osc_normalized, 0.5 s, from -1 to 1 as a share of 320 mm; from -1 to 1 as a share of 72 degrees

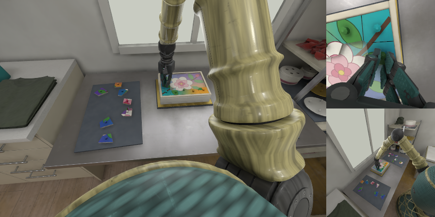R 676 -408 880, 0 0 -100, 82 58 0, 11. Base. Head -32 50. Camera 116 -41 1430, 55 -34 -77, -52 -85 0

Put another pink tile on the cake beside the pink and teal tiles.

[0.000, -0.003, 0.007, 0.000, 0.000, 0.000, 0.61, 0.000, 0.000, 0.000, 0.000, 0.000]
